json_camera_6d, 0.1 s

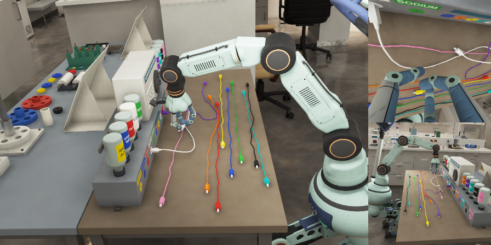R -8 3 1405, 13 72 68, 48 -65 59, 17, tips 0 -19 147, -10 -6 126, -17 9 146. Base. Camera 767, -9 -88 -47
{"arm": {"position": [-0.008, 0.003, 1.405], "rotation": [-0.869, -0.253, 0.426, 0.479, -0.649, 0.591], "gripper": 0.017, "thumb": [0.000, -0.019, 0.147], "index": [-0.010, -0.006, 0.126], "middle": [-0.017, 0.009, 0.146]}, "base": [0.000, 0.000, 0.000]}

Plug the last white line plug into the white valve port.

{"arm": {"position": [-0.009, -0.002, 1.422], "rotation": [-0.784, -0.360, 0.506, 0.601, -0.645, 0.473], "gripper": 0.017, "thumb": [0.000, -0.019, 0.147], "index": [-0.009, -0.005, 0.128], "middle": [-0.016, 0.010, 0.146]}, "base": [0.000, 0.000, 0.000]}
